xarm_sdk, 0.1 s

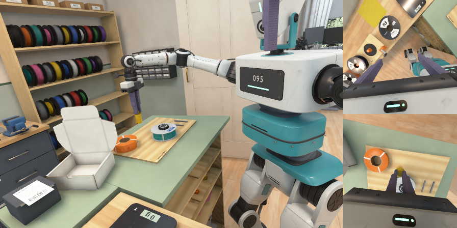R 522 -460 1021, 0 -1 -100, -75 -67 0, 16. L 327 295 1307, 0 0 -100, 0 -100 0, 128. Base. Camera 649 545 1330, -28 -90 -33, -93 34 -12
right.set_servo_cartesian([521.8, -459.5, 1021.0, 179.8, -0.6, -48.3])
right.set_gripper_position(109)
left.set_servo_cartesian([326.9, 295.1, 1307.0, -180.0, 0.0, 0.0])
left.set_gripper_position(850)
base.move(0.0, 0.0, 0.0)

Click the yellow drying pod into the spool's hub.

right.set_servo_cartesian([479.2, -435.0, 1020.9, 179.8, -0.1, -48.3])
right.set_gripper_position(61)
left.set_servo_cartesian([326.7, 294.9, 1307.2, -180.0, 0.0, 0.0])
base.move(-0.3, 0.0, 0.0)
